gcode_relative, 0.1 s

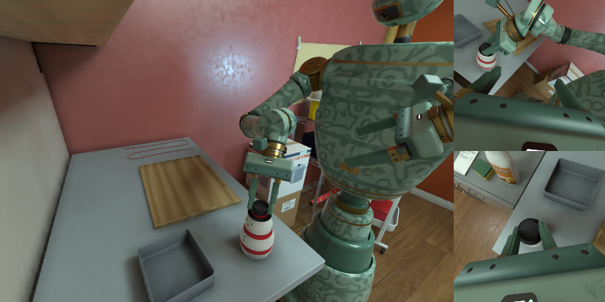R 536 -40 137, 49 30 -82, 52 -86 0, 36. L 372 68 295, 7 -83 -56, -92 -27 29, 110. Base. Camera 845 205 449, -58 -71 -41, -78 62 3

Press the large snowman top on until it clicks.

T1 G91 G1 X0.5 Y0.6 Z0.5 A0.0 B0.0 C0.0 S64.5
